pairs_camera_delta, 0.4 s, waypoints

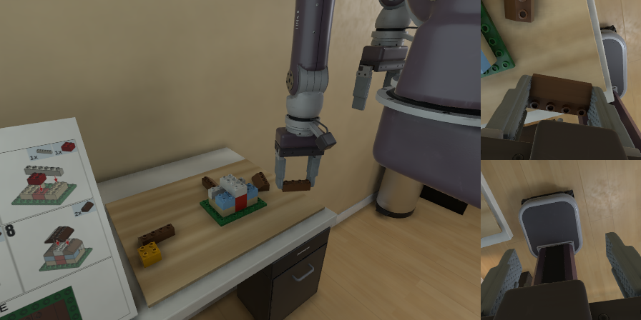R 319 -141 618, -1 89 45, 86 -22 45, 94. L 125 47 588, -1 89 45, 99 -5 11, 63. Base. Camera 379, 1 -89 -45

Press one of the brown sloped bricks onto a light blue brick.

R: position x=+0 y=+0 z=+0 | L: position x=-63 y=-38 z=-11 rotation rx=-0.6 ry=+33.8 rz=+16.9 grip=-18 | base forward=+0 left=+0 turn_left=+0.0
